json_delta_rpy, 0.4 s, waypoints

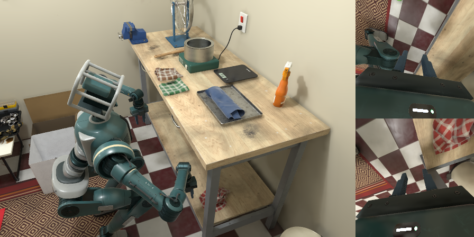R 389 -252 409, 5 -15 -99, 99 -12 7, 40. L 274 311 560, 0 0 -100, 99 17 0, 37. Base. Camera 42 -1081 1647, 27 75 -61, 94 -34 -1

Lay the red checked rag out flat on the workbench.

{"right": {"position": {"x": 127.8, "y": -10.4, "z": -90.3}, "rotation": {"roll": -4.8, "pitch": -5.9, "yaw": 6.0}}, "left": {"position": {"x": -0.1, "y": 0.0, "z": -0.2}}}
